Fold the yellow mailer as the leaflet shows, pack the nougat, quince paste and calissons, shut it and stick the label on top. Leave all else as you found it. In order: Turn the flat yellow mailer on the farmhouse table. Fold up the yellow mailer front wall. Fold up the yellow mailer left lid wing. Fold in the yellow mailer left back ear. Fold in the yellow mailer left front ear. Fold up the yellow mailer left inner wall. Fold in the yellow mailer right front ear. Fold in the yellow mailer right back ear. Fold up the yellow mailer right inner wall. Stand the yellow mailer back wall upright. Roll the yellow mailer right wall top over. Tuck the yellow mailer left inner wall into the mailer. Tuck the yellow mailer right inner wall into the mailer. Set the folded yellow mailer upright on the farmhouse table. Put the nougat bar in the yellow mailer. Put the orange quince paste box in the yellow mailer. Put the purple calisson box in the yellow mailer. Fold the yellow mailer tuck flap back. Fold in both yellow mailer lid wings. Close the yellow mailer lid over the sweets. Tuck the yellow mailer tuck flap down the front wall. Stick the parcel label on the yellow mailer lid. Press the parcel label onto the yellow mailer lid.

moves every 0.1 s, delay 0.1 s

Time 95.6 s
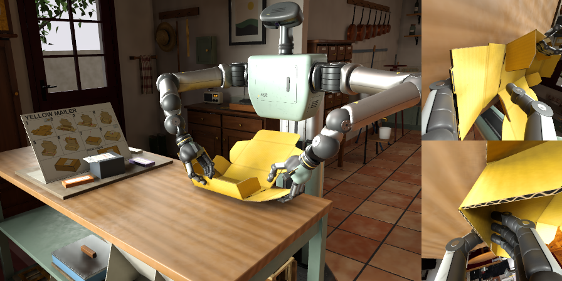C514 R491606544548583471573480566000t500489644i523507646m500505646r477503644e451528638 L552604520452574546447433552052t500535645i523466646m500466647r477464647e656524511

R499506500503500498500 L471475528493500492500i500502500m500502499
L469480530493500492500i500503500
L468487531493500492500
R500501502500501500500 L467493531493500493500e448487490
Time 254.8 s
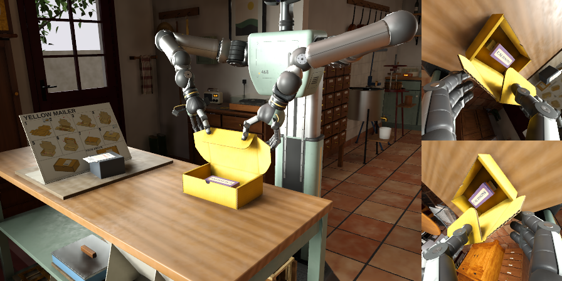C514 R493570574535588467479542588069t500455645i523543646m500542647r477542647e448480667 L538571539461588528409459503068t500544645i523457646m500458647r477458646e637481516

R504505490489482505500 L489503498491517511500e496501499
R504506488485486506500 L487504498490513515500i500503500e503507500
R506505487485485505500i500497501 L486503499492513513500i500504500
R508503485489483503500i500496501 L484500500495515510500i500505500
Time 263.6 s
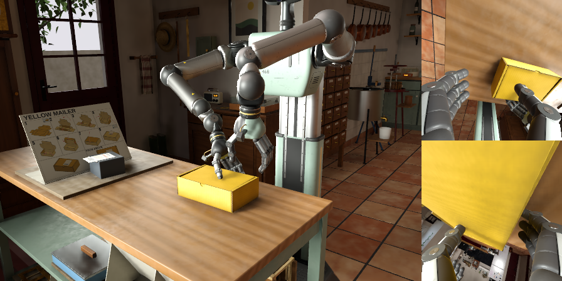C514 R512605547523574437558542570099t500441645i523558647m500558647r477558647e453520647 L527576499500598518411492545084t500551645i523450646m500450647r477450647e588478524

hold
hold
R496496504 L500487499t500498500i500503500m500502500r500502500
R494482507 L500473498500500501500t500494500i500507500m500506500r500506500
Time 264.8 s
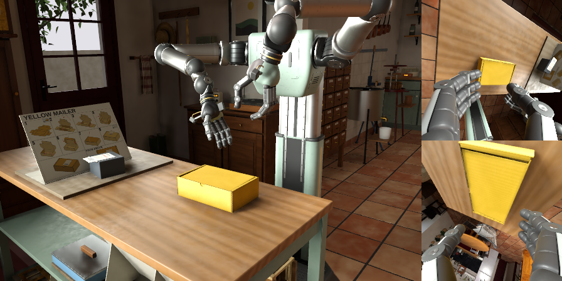C514 R501570559519582446541543580099t500441645i523558647m500558647r477558647e447495657 L528534497464592518420460545044t500535645i523474646m500474647r477474647e619463521

R459470537505483518500e500469528 Lt500494499i500503500m500504499r500504499
R460471537506483519500 Lt500499500i500501500m500502500r500501500
R462470537506483519500 Lt500498500i500501500m500501500r500501500
R462469537506483519500 Lt500496499i500501500m500501500r500501500
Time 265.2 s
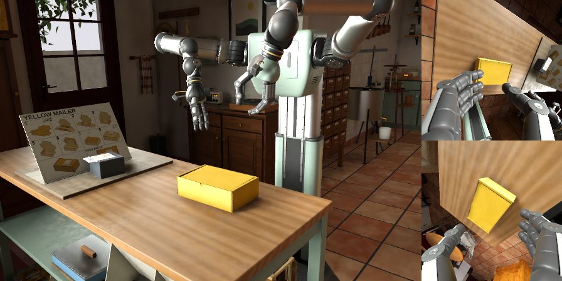C514 R484557576508590457508543590100t500440645i523558647m500558647r477558647e447482671 L527533498464591518420459545033t500528645i523476646m500477646r477477646e622463520

R462469538506483519500 Lt500488497i500505499m500506499r500506499
R461470538505483519500e506485530 Lt500498500i500501500m500501500r500500501
R460470538505483519500e510479532 Lt500496500i500502500m500502500r500502500
R461470538506483519500e513475533 Lt500503502i500498501m500497501r500497501
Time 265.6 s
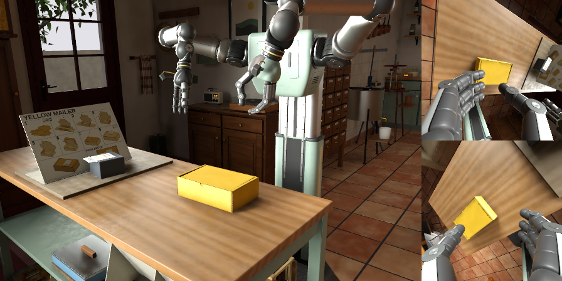C514 R467544593492593464474533591100t500440645i523558647m500558647r477558647e449476686 L527533497463591518420459545025t500522644i523479646m500480646r477479647e622462520

R462469538506483519500e514481533 Lr500498500
R465471536505484518500e512491533 L501499501t500503501m500498500
R479483523504491512500 Li500499500
R493494508502497505500 Lt500501500
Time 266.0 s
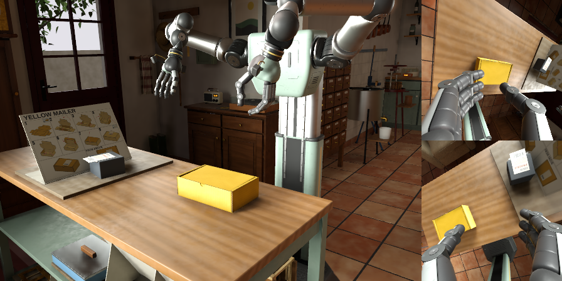C514 R452532608476591467447516583100t500440645i523558647m500558647r477558647e455469702 L527533498463591518420459545029t500524645i523478647m500477647r477477647e622463520

R499500500
hold
hold
hold
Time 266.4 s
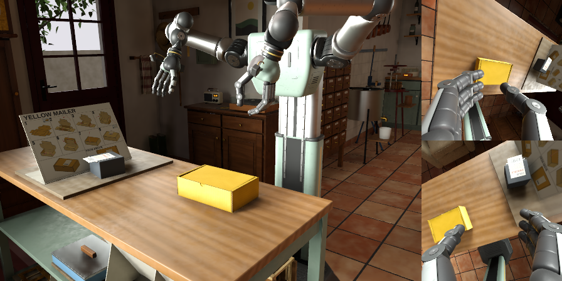C514 R450532609474591468446514583100t500440645i523558647m500558647r477558647e456469703 L527533497464591519420459545030t500524645i523477647m500477647r477477647e621462520

R502498502 L502498502
R502498503 L503498503
R502498502
hold
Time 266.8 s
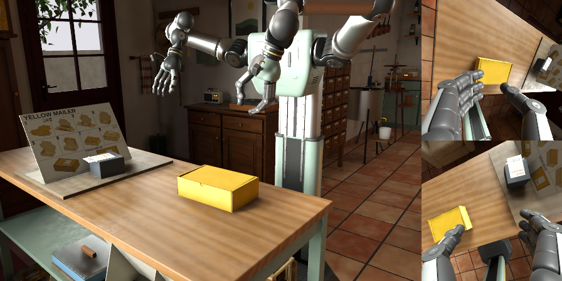C514 R451532610474591468446514583100t500440645i523558647m500558647r477558647e456469703 L527533498464591518420459545030t500524645i523477647m500477647r477477647e622462520

hold
hold
B500499498
B502494490
B504486476
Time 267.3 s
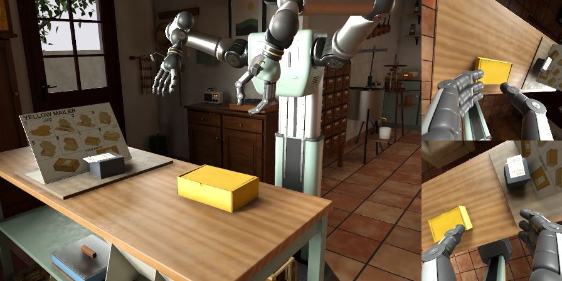C514 R451531610474591468446514583100t500440645i523558647m500558647r477558647e456469704 L527533498464591519420459545030t500524645i523477647m500477647r477477647e622462520

B505477461
B506470448
B508464438
B508461433
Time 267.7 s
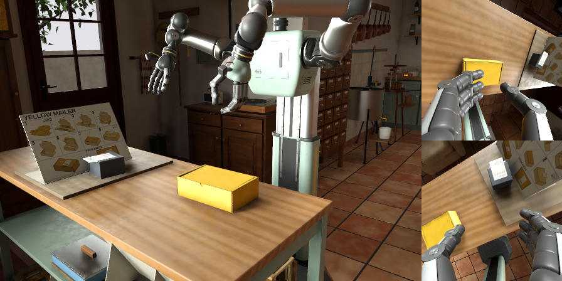C514 R439531629471591472456513589100t500440645i523558647m500558647r477558647e454469723 L503533509465591523426459553030t500524645i523477647m500477647r477477647e599462522

R502499502 B508460432
B507462434
B507466440
B506473452
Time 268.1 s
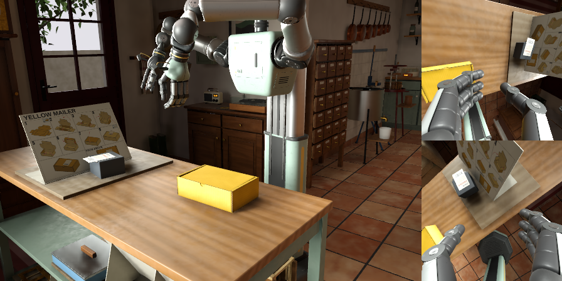C514 R422532670466591478475514596100t500440645i523558647m500558647r477558647e456469758 L459533540471591529438459567030t500525645i523477647m500477647r477477647e557462531

B504481465
B502490482
B502495490
B506494486
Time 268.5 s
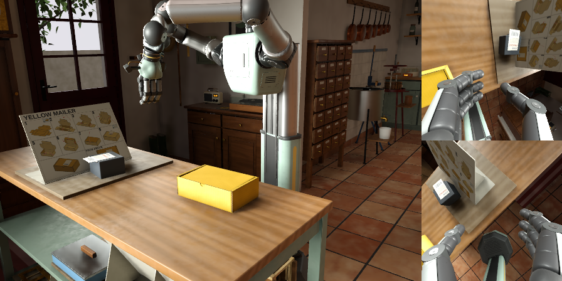C514 R417532693464591481486515598100t500440645i523558647m500558647r477558647e461469775 L440533560475592531446460574030t500525645i523477647m500477647r477477647e536462540

B511488471
B516481456
B519475445
B522471436
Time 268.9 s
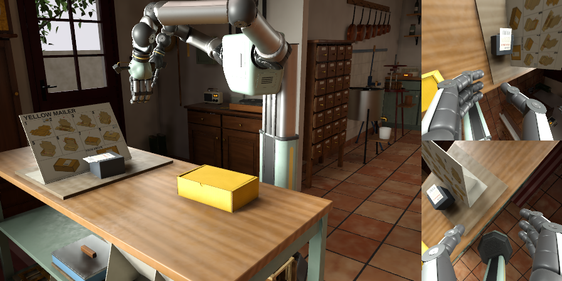C514 R415531705462591485494513599100t500440645i523558647m500558647r477558647e464469786 L427533570477591535452458577030t500525645i523477647m500477647r477477647e519463545

B524469431
B524469430
B522472435
B519475442
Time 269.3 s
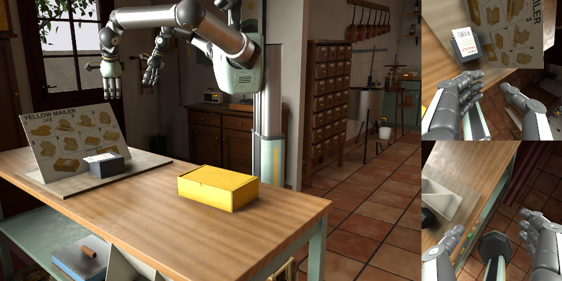C514 R408532744460591493514514598100t500440645i523558647m500558647r477558647e474469811 L393533610485591538469459586030t500525645i523477647m500477647r477477647e480462564

B516479452
B511486467
B507492481
hold
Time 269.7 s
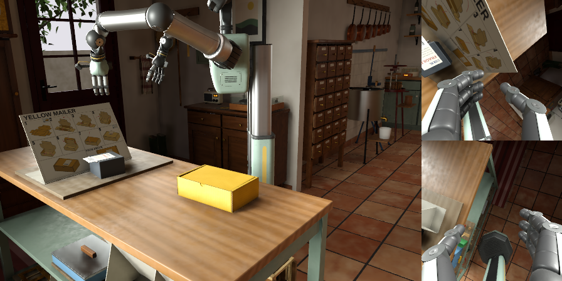C514 R410532771459591498528514595100t500440645i523558647m500558647r477558647e486469828 L375533641491592539482460590030t500525645i523477647m500477647r477477647e454462582

hold
hold
hold
hold
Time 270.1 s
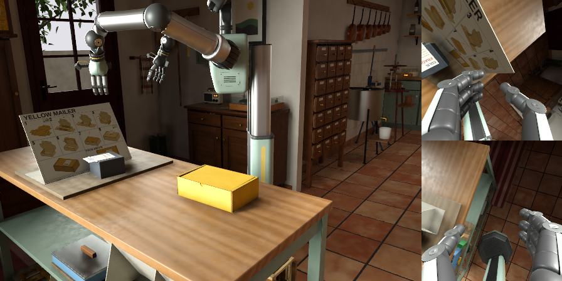C514 R411531771459591499529514595100t500440645i523558647m500558647r477558647e486469829 L375533641491591540483459590030t500525645i523477647m500477647r477477647e453462583

hold
hold
hold
hold
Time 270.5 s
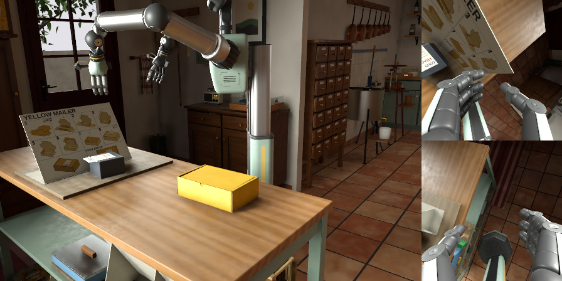C514 R411532772459591499529514595100t500440645i523558647m500558647r477558647e486469829 L374533642491591540483459590030t500525645i523477647m500477647r477477647e452462584

hold
L502505491506490493500
L503510484511479487500
L504513480513476485500
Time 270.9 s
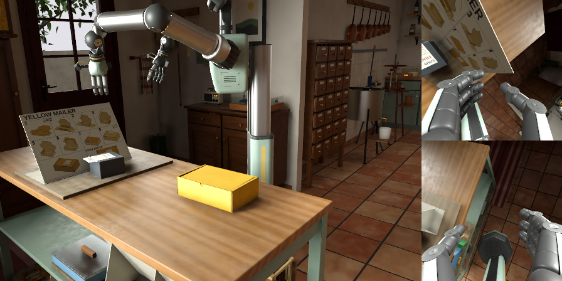C514 R411532772459591499529514595100t500440645i523558647m500558647r477558647e486469829 L375534641492590542476457587030t500525645i523477647m500477647r477477647e453464582

L505513478513476484500
L505513478513476483500
L505512479513476483500
L505512480512476483500
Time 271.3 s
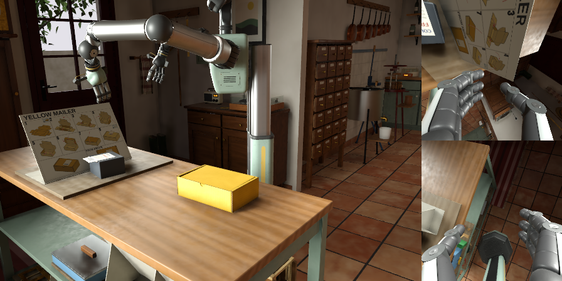C514 R411532772459591499529514595100t500440645i523558647m500558647r477558647e486469829 L376540632495583556436454562030t500525645i523477647m500477647r477477647e455474574

L504512479512477483500
L504512479512477482500
L505512478511477481500
L505512478511478481500
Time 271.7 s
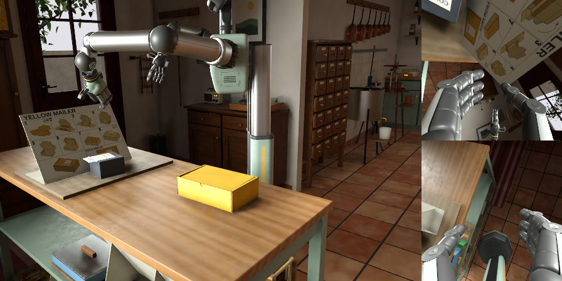C514 R411532772459591499529514595100t500440645i523558647m500558647r477558647e486469829 L377545623494573568409468526030t500525645i523477647m500477647r477477647e459484568

L505513477512478481500
L506513477512478480500
L506512476511479480500
L506512476511479480500
